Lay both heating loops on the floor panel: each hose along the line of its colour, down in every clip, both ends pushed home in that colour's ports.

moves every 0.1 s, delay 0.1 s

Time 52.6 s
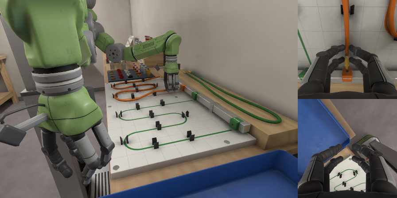C524 R465554302500600500408500539024t518480647i518519647m482520647r482480647e443509374 L525575458500600499476501597006t519510647i518488647m482487646r482511646e452526477

L507499503
L508499503
L508499504i500557442m500555445
L508499504t500457464m500555446
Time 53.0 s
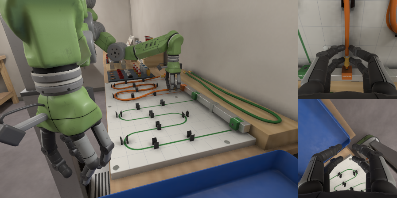C524 R465554302500600500408500539024t518480647i518519647m482520647r482480647e443509374 L528575458500600499475501597006t519509646i518488646m482487646r482511646e454525477

L510498504
L513498505
L513499505
L514498505
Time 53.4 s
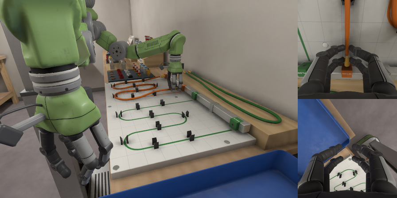C524 R464554302501600500408500539024t518480647i518519647m482520647r482480647e443509374 L530575459499600499475501597006t519510646i518488646m482487646r482511646e457523477

L514498506
L510498504
L504499502i500556443m500554447r500446446
L501500501t500467477i500548462m500546465r500454464
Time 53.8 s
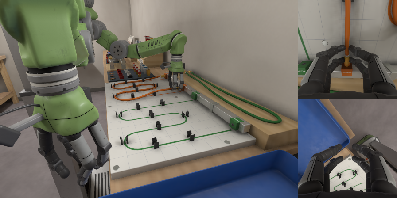C524 R464554302501600500408501539024t518480647i518519647m482520647r482480647e443509374 L531574459499600499475501597006t519510646i518488646m482488645r482511646e458522477

L499500501t500490493i500520489m500519490r500482490
L499500501t500509500i500495499m500495500r500506500
Lt500511501i500490500m500491501r500510501
Lt500511501i500488501m500490501r500510501
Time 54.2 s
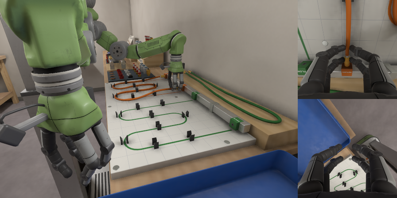C524 R465554302500600500408500539024t518480647i518519647m482520647r482480647e443509374 L531575459500600499475501597011t519514645i518487645m482485645r482514646e457523477

Lt500506501i500492501
Lt500501500i500498500m500498500r500502500
Lm500501500
L497499500i500501500
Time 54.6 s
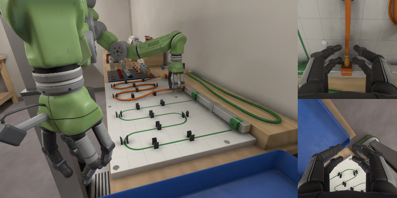C524 R465554302500600500408500539024t518480647i518519647m482520647r482480647e443509374 L531575460500600499475501597028t519522646i518478646m482477646r482522647e457523477

L497499500r500499500
hold
hold
L499496500i500499500m500499500r500501500
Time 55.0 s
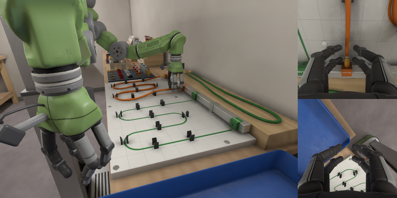C524 R465554302500600500408500539024t518480647i518519647m482520647r482480647e443509374 L531574459500600499475501597027t519521646i518479646m482479646r482521647e456524477

L498492500
L493486498
L485482495t500498500i500502500m500502500r500497500
L470485488501499499500t500495499i500508498m500508498r500492498
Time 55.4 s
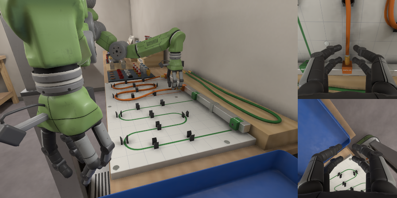C524 R465554302500600500408500539024t518480647i518519647m482520647r482480647e443509374 L529571459500600499475501597027t519521646i518478646m482478646r482522647e456523477

L455491482501498499500t500481492i500527488m500527488r500472488
L443496476501498499500t500497499i500503499m500503499r500496499
L438499474500498499500t500505502i500493503m500493503r500507503
L437501474500498499500
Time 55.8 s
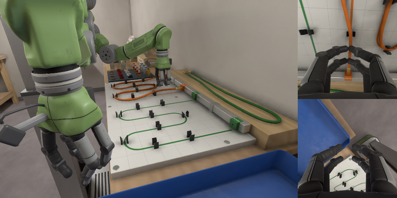C524 R465554302500600500408500539024t518480647i518519647m482520647r482480647e443509374 L507567450503600500473501596010t519514645i518488644m482488644r482512644e437529477

L438502474500497499500i500493503
L440502474501497499500m500498501
L444502476
L457501482500499500500
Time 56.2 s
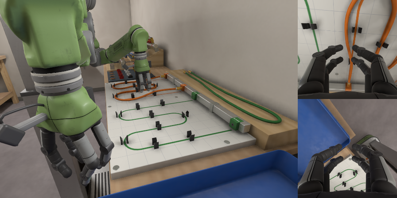C524 R465554302500600500408500539024t518480647i518519647m482520647r482480647e443509374 L482567440506600502469500595022t519519646i518481647m482481647r482519647e420533481

L471501489
L485501495
L495501498500499501500
L500500500
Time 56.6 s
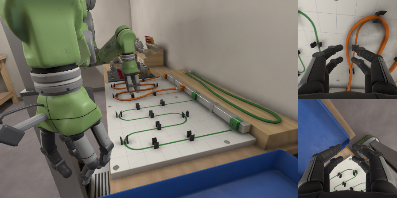C524 R465554302500600500408500539024t518480647i518519647m482520647r482480647e443509374 L475568437506600501469500595022t519519646i518481647m482481647r482519647e417533483

Le497490503
hold
hold
L499506501499500501500
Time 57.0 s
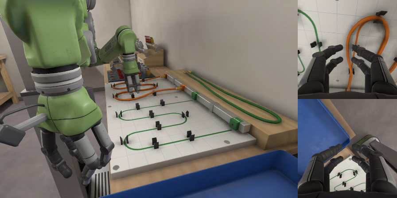C524 R465554302500600500408500539024t518480647i518519647m482520647r482480647e443509374 L475568437505600502468500595022t519519646i518481647m482481647r482519647e417533482

L500514502499500503500e501503501
L500520502499500504500e499503501
L500522502499500503500t500497500i500503500m500503500r500497500
L499519501t500495500i500505500m500505500r500495500
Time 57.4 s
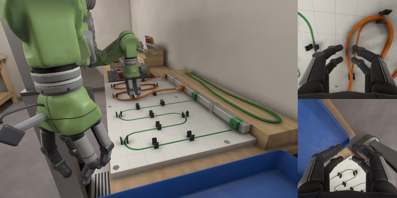C524 R465554302500600500408500539024t518480647i518519647m482520647r482480647e443509374 L475574437501600501468500595022t519519646i518481647m482481647r482519647e417534483

L499512501499500500500i500505500m500505500r500495500
L499505501t500495500i500505500m500505500r500494500
Lt500495500i500505500m500505500r500495500
Lt500495500i500505500m500505500r500495500
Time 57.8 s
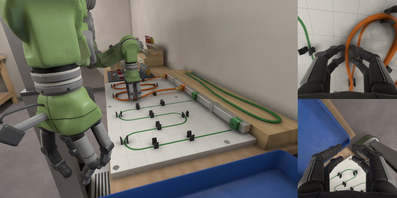C524 R465554302500600500408500539024t518480647i518519647m482520647r482480647e443509374 L475578437501600500468500595009t519512647i518487647m482487647r482513647e416536483

Lt500495500i500505500m500506500r500495500
Lt500494500i500506500r500494500
Lt500493499i500507499m500507499r500493499
L499501501t500498499i500502499m500509499r500492499
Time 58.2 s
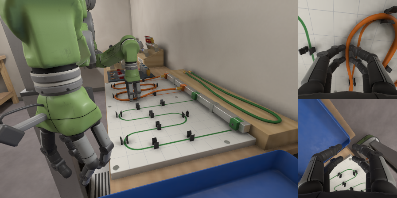C524 R465554302500600500408500539024t518480647i518519647m482520647r482480647e443509374 L475578437501600500468501595007t519511648i518488648m482488648r482513648e416536483

L499495501t500492497i500510496m500510496r500490496
L499487502t500485493i500520491m500520491r500480491
L499482503500501500500t500479490i500528486m500528485r500472485
L498483505t500479489i500530484m500529483r500470483
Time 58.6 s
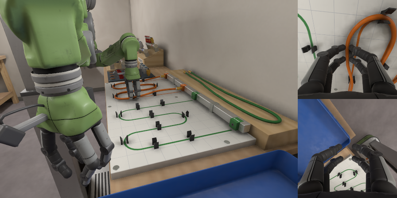C524 R465554302500600500408500539024t518480647i518519647m482520647r482480647e443509374 L475573437500600500468500595006t519510648i518488648m482489649r482512648e417534483

L496489509500503500500
L495493513500504500500r500471484
L495496515500504500500m500529484
L496498513500503500500
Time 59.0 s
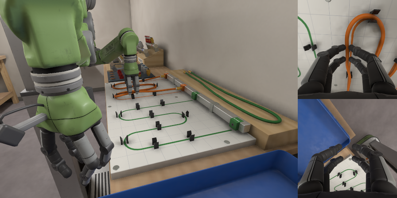C524 R465554302500600500408500539024t518480647i518519647m482520647r482480647e443509374 L473570441500600500472501596005t519510648i518488648m482489648r482512648e415533484

L497503508
L498509503
L499514501
L499516501
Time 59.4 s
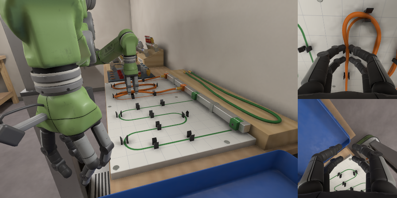C524 R465554302500600500408500539024t518480647i518519647m482520647r482480647e443509374 L473572444500600500474501597005t519510648i518488648m482489648r482512648e413533486

L498515501
L498511501i500529485
Lt500487493i500521489m500520489r500480489
Lt500500497i500504496m500503496r500496496e499490501
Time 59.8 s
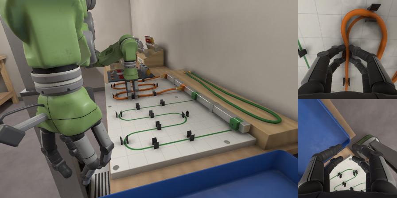C524 R465554302500600500408500539024t518480647i518519647m482520647r482480647e443509374 L472578444500600500474500597006t519510648i518488648m482489648r482512648e412536487

Lt500510499i500492499m500491499r500508499e499489500
Lt500511499i500490499m500490499r500510499
Lt499510500i500489500m500490500r500510500e500492500
Lt500504500i500493500m500495500r500505500e500492500
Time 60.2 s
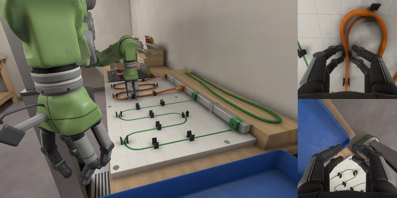C524 R465554302500600500408500539024t518480647i518519647m482520647r482480647e443509374 L472578444500600500474500597023t519519646i518481647m482482647r482519646e412535487

Li500497500r500501500e500492500
Li500501500e500492500
L500500501t500499500
L501500501i500502500
hold
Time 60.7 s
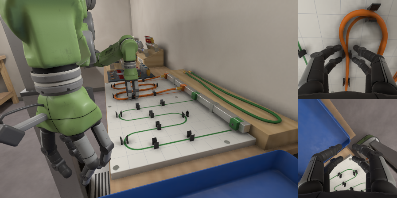C524 R465554302500600500408500539024t518480647i518519647m482520647r482480647e443509374 L473578444500600500474500597027t519521646i518478646m482479647r482521646e412535487

hold
hold
R506499507500499500500t500501500i500499500m500499500r500501500 L499499501500495500500t500501500r500501500
R514500515500498500500 L499498501500489500500
R527501527500497500500 L500494501500485500500
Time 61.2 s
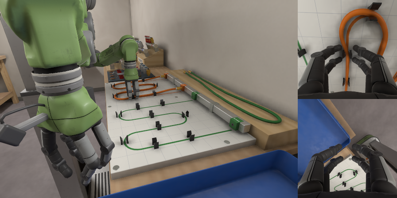C524 R466554303500600500408500539024t518480647i518519647m482519647r482481647e443509374 L473578444500600500472500596026t519521646i518479646m482479647r482521646e412535487

R537501537500496500500 L501490502500484500500
R544501544500495500500 L504483505500485500500
R546502545501495500500 L508478509500487500500t500498500i500501500m500501500r500498500
R547502546503495500500 L515476516500488500500t500497499i500506498m500506498r500494498
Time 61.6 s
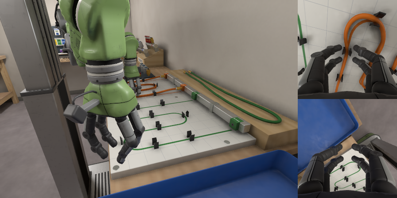C524 R480554316500600500406500534022t518481647i518519647m482519647r482481647e444511381 L474573444500600500452500588027t519522646i518479646m482479647r482522647e413534486

R547502546505494501500 L521478522500489500500t500499500i500501500m500501500r500498500
R546502547507494502500 L529482528500488500500t500496499i500506498m500507498r500494498
R544502549508494503500 L535486533500486500500t500490497i500514495m500514495r500486495
R541502552503495504500 L539492537500484500500t500501501i500498501m500498501r500502501
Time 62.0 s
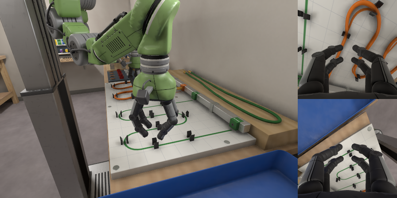C524 R503555337496600506403495525022t518481647i518519647m482519647r482481647e450510382 L484564454500600499435501576019t519518646i518483645m482484645r482517645e420528484

R539501555497495504500 L540496539500483500500
R537501557495494501500 L540498540500483500500
R535501557496494497500e510505511 L540498540501484499500r500504501
R534501556498495495500 L540497540501484499500
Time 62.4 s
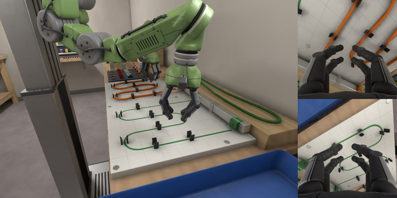C524 R520557359491600502402491517022t518481647i518519647m482519647r482481647e455511386 L502562470499600499419500558023t519520647i518481646m482481647r482519646e434527484

R534500555500495494500 L539497539501484499500
R535501555500495494500 L540497539500483499500
R536502555500495495500 L540498539501483499500
R536501555501495497500 L541498539501483499500
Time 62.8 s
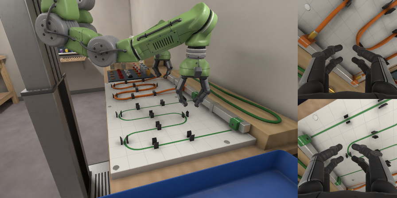C524 R535557381498600499400498510022t518481647i518519647m482519647r482481647e464515390 L520561486499600499407500538024t519520647i518480647m482480647r482520647e450525488

R536501555501494498500 L541498539501484499500
R536501555501494499500 L541497538500484499500
R536501556501495499500 L540497538500484499500
R536500555501495499500 L539497538500483499500
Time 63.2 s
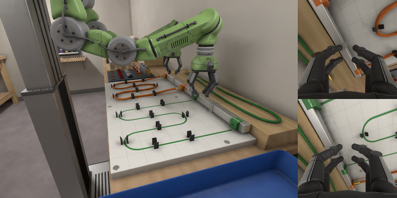C524 R549559401499600499400499503022t518481647i518519647m482519647r482481647e475514395 L535561500499600499402499518024t519520647i518480647m482480647r482520647e462521492

R535500554501494499500 L539498537501484499500
R534500552501495499500 L537497534501485498500
R532500548501495498500 L533497530500486498500
R524499536501496498500 L525498523500490498500
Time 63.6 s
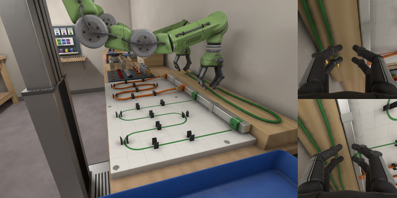C524 R565559424499600499400499495022t518481647i518519647m482519647r482481647e491508405 L552560515499600500400499495024t519520647i518480647m482480647r482520647e477508500

R515498524 L516498515501493498500
R507498510 L507498505
L501498500500499499500
hold
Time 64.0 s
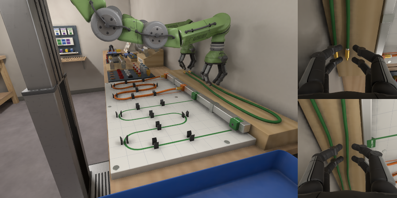C524 R573560435500600500400500491022t518481647i518519647m482519647r482481647e499503412 L561560522500600500401500483024t519520647i518480647m482480647r482520647e485496505

hold
hold
hold
L498499499
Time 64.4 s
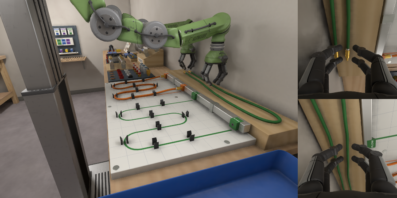C524 R573559435500600500400500491022t518481647i518519647m482519647r482481647e499503411 L561560522500600499401500483024t519520647i518480647m482480647r482520647e485496505

R499500499 L497498498
hold
hold
hold
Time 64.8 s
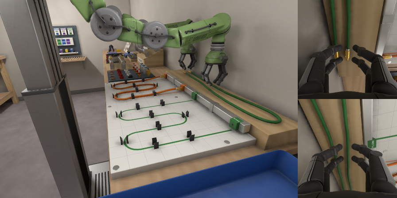C524 R573560435500600500400500492022t518481647i518519647m482519647r482481647e499503411 L561560522500600499401500483024t519520647i518480647m482480647r482520647e485497504

R499505498 L497505499501500499500
R499512496 L496511498501501498500
R499518496 L496518498501501498500
R498520496t500504500i500497500m500497500r500503500 L497519499501501498500t500497500i500503500m500503500r500497500
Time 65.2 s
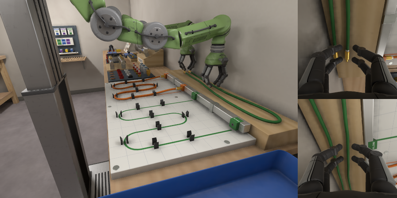C524 R573563434500600500400500491022t518481647i518519647m482519647r482481647e499505411 L560563522502600500401502484024t519520647i518480647m482480647r482520647e483500504

R498517498500501500500t500506500i500495500m500495500r500505500 L497516499t500495500i500505500m500505500r500495500
R498511499t500506500i500495500m500495500r500505500 L498510499t500495500m500505500
Rt500506500i500495500m500495500r500505500 Lt500495500i500505500m500505500r500495500
Rt500506500i500495500m500495500r500505500 Lt500495500i500505500m500505500r500495500
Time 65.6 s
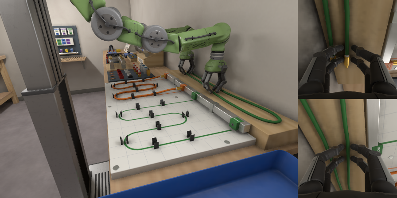C524 R573569433500600500400500492013t518486647i518515647m482515647r482485647e499506411 L560569521503600501401503485016t519516647i518484647m482484647r482516647e483501503

Rt500506500i500495500m500495500r500505500 Lt500495500i500505500m500505500r500495500
Rt500506500i500495500m500495500r500505500 Lt500495500i500505500m500500499r500500499
Rt500507499i500494499m500494499r500506499 Lt500494500i500506500m500500499
Rt500508499i500493499m500493499r500507499 Lt500493499i500507499r500500499
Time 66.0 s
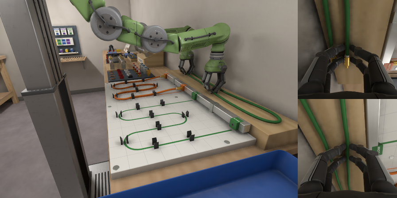C524 R573569433501600500400501492006t518490648i518512648m482512647r482489647e499506411 L560569521503600501401503485009t519512647i518487647m482486648r482515647e483500504

Rt500504498i500497499m500492499r500508499 Lt500495499i500505499
Rm500497499 Lt500490495i500513494m500511496r500490497
Rt500509496i500490496m500491496r500509496 Lt500484492i500522489m500520492r500481492
Rt500516493i500481492m500482491r500518491 Lt500479489i500528484m500526487r500475488
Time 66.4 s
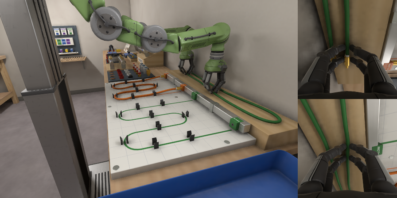C524 R573569433501600500400501492006t518490648i518512648m482511649r482490649e499506411 L560569521503600501401503485007t519511648i518488648m482486646r482514646e483500504

Rt500522489i500473486m500473485r500526485 Li500528485
R498501499t500523488i500470484m500471484r500528484 L498500499m500524488
R497495498 L498494499500501500500
R495487497 L498487498
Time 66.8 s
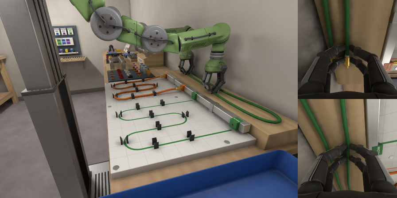C524 R573569433500600500400500492005t518491648i518512648m482511648r482490648e499506410 L560569521503600501401503485006t519511647i518489647m482488646r482513646e483500504

R492480496 L497480497500502500500
R488478494500499500500 L496478494500503500500
R475480487500498500500 L495479487500507500500
R461483479500498500500 L494482479500512500500
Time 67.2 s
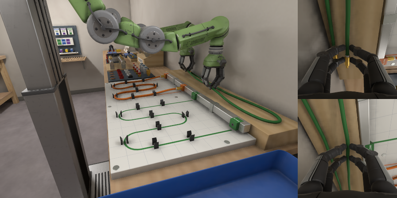C524 R569562431500600500400500491005t518491648i518512648m482511648r482490648e496507409 L560562520503600501401503489006t519511647i518489647m482488646r482513646e482502503

R447488471500498501500 L492487470500517500500
R437490467 L492489464500521501500
R428495466498501501500 L491494456500523501500
R424498467497506501500 L490497451500525501500
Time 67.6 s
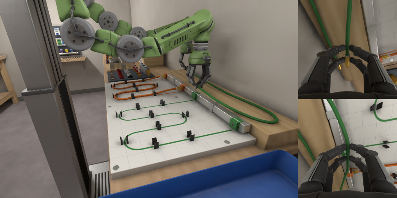C524 R543556418502600500401502490005t518491648i518512648m482511648r482490648e469515400 L557556504503600500402503519006t519511647i518489647m482488646r482513646e479507495

R421500468495511502500 L488500445500527501500
R419501468495515502500 L487499441500528501500
R420502471495515500500 L486500438500528501500
R421502475496514498500 L485500436500527500500
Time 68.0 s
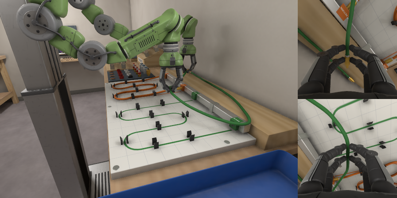C524 R514556408501600495400502506005t518491648i518512648m482511648r482491648e446517394 L552557484501600500414501551006t519511647i518489647m482488646r482513646e476510487

R424501478497512499500 L483502433500527500500
R426501479499511500500 L481503433500527501500
R432501481499509501500 L481504436500525501500
R441501484499506501500 L481504442500522501500
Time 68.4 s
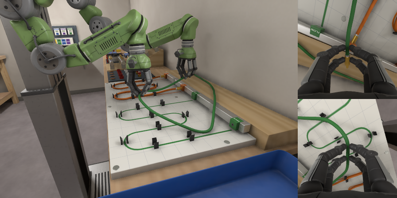C524 R480556398504600492403505523005t518491648i518512648m482511648r482491648e407517383 L543558453500600500444500583006t519511647i518489647m482488646r482513646e470513472

R450503487 L482505448500520500500
R456505490500500502500 L483507453499517500500
R463507493501497502500 L484508459499515500500
R468509495501495502500 L486508465499513500500
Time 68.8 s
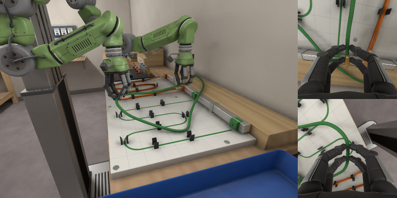C524 R463557394503600492403505525005t518491648i518512648m482511648r482491648e393516378 L537560434500600500465500594006t519511647i518489647m482488646r482513646e467514465

R478510497500494501500 L490510477500508500500
R488510499500492501500 L494511489500504500500
R495512500500487502500 L498514497
R498514501499482502500 L499517500
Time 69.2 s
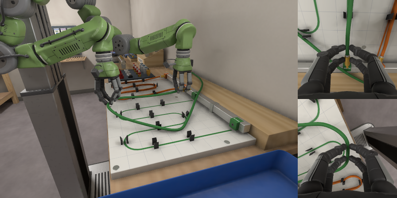C524 R456562393502600493401503511005t518491648i518512648m482511648r482490648e383513374 L533566426500600501475499597006t519511647i518488647m482488646r482513646e465515460

R499515501499479502500 L499517501
R498515501499478502500 L499517501
R498512500500481501500 L499513501
R498509500500485501500 L499509501
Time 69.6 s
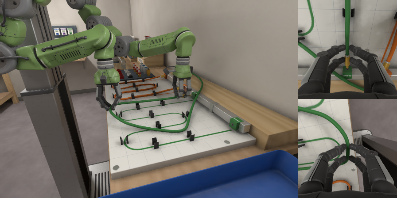C524 R456568393502600493402500481005t518491648i518512648m482511648r482490648e382513373 L533573426499600501475499597006t519511647i518488647m482488646r482513646e464516460

R498505500500492500500 L500504501
R498501501500497500500
hold
hold
R500500501 L502498503
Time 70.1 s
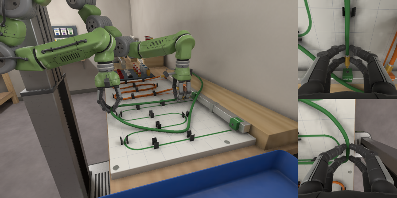C524 R456570393502600493403500474005t518491648i518512648m482510648r482490648e382513374 L533575426500600500475499597006t519511647i518488647m482488646r482513646e464517460

R503500502499500500500t500534479i500457470m500457470r500542470 L504498504t500469481i500542471m500538475r500462476
R505501503t500545463i500444446m500445445r500555445 L507498504500501499500t500457466i500554448m500552453r500449454
R506501503500500500500t500547458i500442439m500443438r500556438 L509498504t500455462i500556441m500554447r500446448
R507501503t500547458 L509498505i500556440r500447447
